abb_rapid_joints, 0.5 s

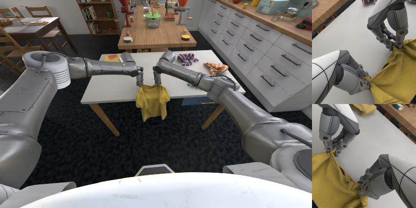R joints 61 29 -58 76 57 -70 36, 746 -72 855, -27 0 -96, 90 35 -25, 1, tips 17 40 136, 25 56 136, 7 57 137, -11 51 132. L joints 81 34 -94 78 78 -47 49, 744 61 855, -28 0 -96, -90 34 26, 0, tips 17 -43 135, 27 -57 137, 6 -48 133, -11 -51 132. Torso joints 723. Base. Camera 131 -6 1413, 60 -5 -80, -9 -100 0
T_ROB_R: MoveAbsJ [61.1,28.7,-57.6,76.1,57.2,-69.9,36.2], vmax, fine, tool0;
T_ROB_R: g_MoveTo 0.7;
T_ROB_R: Set_thumb [16.6,39.8,135.8];
T_ROB_R: Set_index [24.9,56.4,136.4];
T_ROB_R: Set_middle [6.7,57.0,136.8];
T_ROB_R: Set_ring [-11.1,51.3,131.6];
T_ROB_L: MoveAbsJ [81.4,34.3,-94.5,78.0,78.0,-46.9,49.0], vmax, fine, tool0;
T_ROB_L: g_MoveTo 0.0;
T_ROB_L: Set_thumb [17.3,-43.4,134.9];
T_ROB_L: Set_index [26.8,-57.4,136.7];
T_ROB_L: Set_middle [5.9,-47.6,133.3];
T_ROB_L: Set_ring [-11.4,-51.3,131.7];
Set_torso [723.1];
Set_base [0.0,0.0,0.0];

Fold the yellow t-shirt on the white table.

T_ROB_R: MoveAbsJ [65.8,23.1,-57.3,60.1,63.7,-69.3,26.9], vmax, fine, tool0;
T_ROB_R: g_MoveTo 0.0;
T_ROB_R: Set_thumb [19.6,65.8,125.8];
T_ROB_R: Set_index [21.5,40.8,130.2];
T_ROB_R: Set_middle [6.0,48.1,132.3];
T_ROB_L: MoveAbsJ [80.8,27.1,-90.7,61.0,89.7,-51.4,33.6], vmax, fine, tool0;
T_ROB_L: g_MoveTo 0.2;
T_ROB_L: Set_thumb [19.3,-65.4,125.7];
T_ROB_L: Set_index [22.0,-41.1,130.0];
T_ROB_L: Set_middle [5.7,-45.7,132.4];
Set_base [0.1,0.0,0.0];
